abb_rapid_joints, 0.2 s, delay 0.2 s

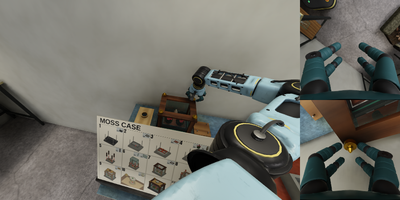R joints 84 105 -98 105 65 -70 -10, 353 -617 208, 13 -37 -92, 96 29 2, 31, tips 19 -24 131, 19 23 131, -19 20 130, -19 -21 130. L joints 125 76 -124 103 -82 88 109, 444 392 297, 0 0 -100, 10 100 0, 36, tips 19 26 131, 19 -26 131, -19 -26 131, -19 26 131. Torso joints 793. Base. Head -39 44. Camera 116 -52 697, 56 -45 -70, -62 -78 0
T_ROB_R: MoveAbsJ [84.0,105.1,-97.7,105.3,64.5,-70.0,-9.7], vmax, fine, tool0;
T_ROB_R: g_MoveTo 31.0;
T_ROB_R: Set_thumb [18.7,-23.9,131.1];
T_ROB_R: Set_index [18.6,23.3,131.2];
T_ROB_R: Set_middle [-18.6,20.4,130.2];
T_ROB_R: Set_ring [-18.6,-20.6,130.3];
T_ROB_L: MoveAbsJ [125.1,75.7,-123.7,103.2,-82.0,88.4,109.3], vmax, fine, tool0;
T_ROB_L: g_MoveTo 35.6;
T_ROB_L: Set_thumb [18.8,25.6,131.2];
T_ROB_L: Set_index [18.6,-26.2,131.0];
T_ROB_L: Set_middle [-18.6,-26.1,131.3];
T_ROB_L: Set_ring [-18.6,25.7,131.0];
Set_torso [793.4];
Set_base [0.0,0.0,0.0];
Set_head [-38.7,44.1];

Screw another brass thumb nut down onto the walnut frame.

T_ROB_R: MoveAbsJ [86.8,111.7,-100.3,102.6,83.0,-54.7,-81.8], vmax, fine, tool0;
T_ROB_R: g_MoveTo 30.1;
T_ROB_R: Set_thumb [18.9,-23.6,131.1];
T_ROB_R: Set_index [18.6,23.0,131.2];
T_ROB_R: Set_middle [-18.6,22.0,130.5];
T_ROB_R: Set_ring [-18.6,-22.1,130.5];
T_ROB_L: MoveAbsJ [125.0,75.6,-123.8,103.1,-82.0,88.1,109.3], vmax, fine, tool0;
T_ROB_L: Set_thumb [18.8,25.6,131.1];
T_ROB_L: Set_index [18.6,-25.8,130.9];
T_ROB_L: Set_middle [-18.6,-25.9,131.2];
T_ROB_L: Set_ring [-18.6,25.3,130.9];
Set_torso [794.6];
Set_base [-0.1,0.0,0.0];
